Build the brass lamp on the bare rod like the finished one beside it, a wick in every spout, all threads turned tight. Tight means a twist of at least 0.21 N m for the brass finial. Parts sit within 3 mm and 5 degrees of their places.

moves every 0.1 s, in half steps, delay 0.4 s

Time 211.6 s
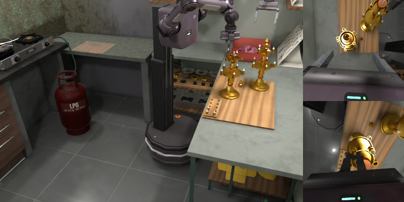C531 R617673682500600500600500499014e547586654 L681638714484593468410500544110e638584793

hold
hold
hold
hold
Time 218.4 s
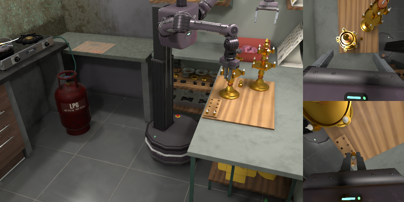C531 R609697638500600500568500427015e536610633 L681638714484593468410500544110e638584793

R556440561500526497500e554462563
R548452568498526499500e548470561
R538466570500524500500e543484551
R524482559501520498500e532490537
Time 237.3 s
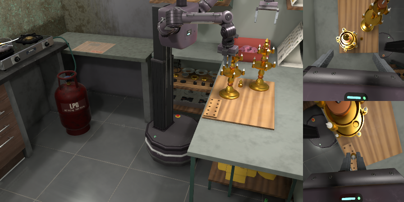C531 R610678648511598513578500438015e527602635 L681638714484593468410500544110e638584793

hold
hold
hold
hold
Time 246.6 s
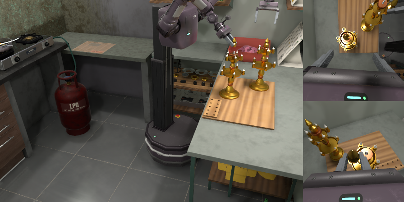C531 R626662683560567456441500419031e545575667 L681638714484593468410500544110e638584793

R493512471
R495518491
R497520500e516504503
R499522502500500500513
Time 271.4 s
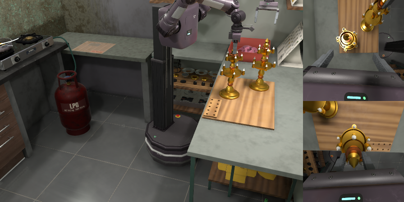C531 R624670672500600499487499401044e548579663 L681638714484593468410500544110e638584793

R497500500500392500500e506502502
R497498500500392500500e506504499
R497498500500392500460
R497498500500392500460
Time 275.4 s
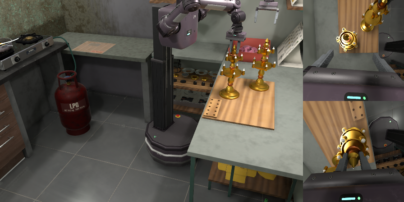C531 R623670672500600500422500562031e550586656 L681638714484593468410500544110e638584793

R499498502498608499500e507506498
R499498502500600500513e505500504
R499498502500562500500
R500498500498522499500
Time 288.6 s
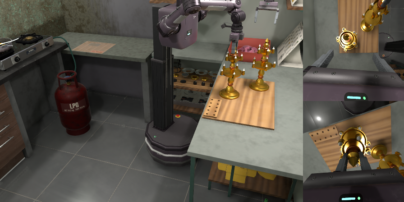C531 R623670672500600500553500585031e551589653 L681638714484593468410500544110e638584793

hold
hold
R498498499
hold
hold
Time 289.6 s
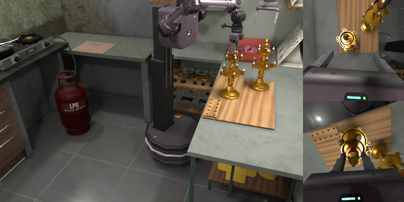C531 R623670672500600500553500585044e551589653 L681638714484593468410500544110e638584793

hold
R497500500500500500468
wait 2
R497500500498504499500e502494507
R497500500498508499500e501492508
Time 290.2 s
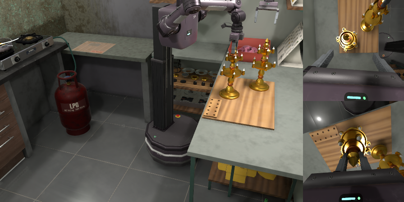C531 R623670672500600500553500585031e551589653 L681638714484593468410500544110e638584793

R497500500500510500500e502494507
R497500500500512500500e504494508
R497500500500512500500
hold
hold
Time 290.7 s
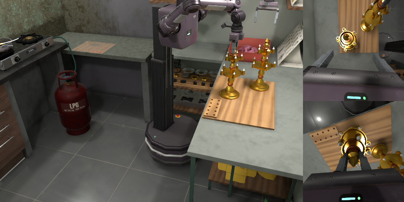C531 R623670672500600500555500584031e550588654 L681638714484593468410500544110e638584793

R497500500500502500513
hold
hold
hold
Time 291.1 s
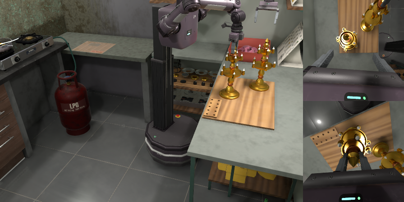C531 R623670672500600500559500580031e550587655 L681638714484593468410500544110e638584793

hold
hold
R496478502
R497454500
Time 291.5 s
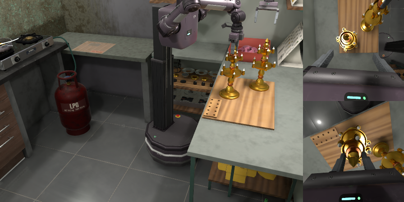C531 R623670672500600500560500580044e550587655 L681638714484593468410500544110e638584793

R500434497500500497500e488468527
R498428493499500494500e478458536
R498438475496502489500e468468517
R496454455494502482500e458488488
R489474429493502474500e440510456
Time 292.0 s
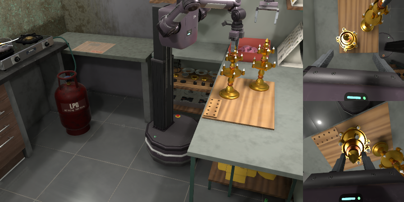C531 R623665672500600500560500580044e549585656 L681638714484593468410500544110e638584793

R480490408493500471540
R474500403493498474540
R470504411492498478540
R475504433494500482540
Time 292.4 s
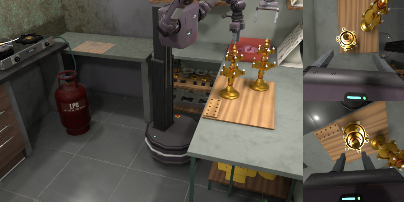C531 R624652667508600497561497579044e541578659 L681638714484593467410500544110e638584793

R482502456496500489540
R491500480497500495540
R498498496498500499532
R499498502
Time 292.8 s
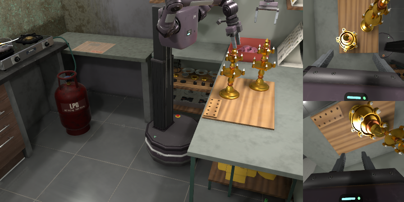C531 R619652646528596492559489580049e524584647 L681638713484593468410500544110e638584793

hold
hold
hold
hold
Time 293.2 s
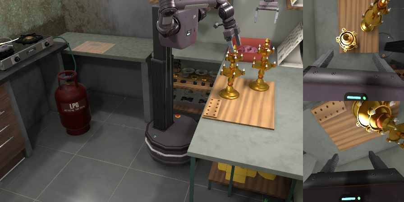C531 R617652640533594491558488581091e518587644 L681638714484593468410500544110e638584793

hold
hold
hold
hold
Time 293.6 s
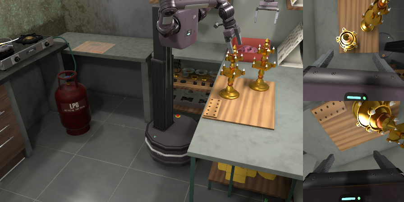C531 R616652640533594491558488580110e518587644 L681638714484593468410500544110e638584793

hold
hold
hold
hold
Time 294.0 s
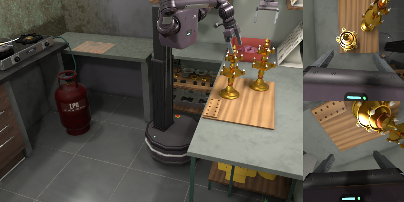C531 R617652640533594491558488580110e518587644 L681638714484593468410500544110e638584793

hold
hold
hold
hold
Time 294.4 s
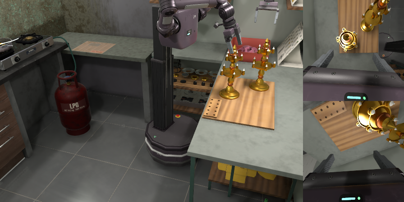C531 R617652640533594491558488580110e518587644 L681638714484593468410500544110e638584793

done
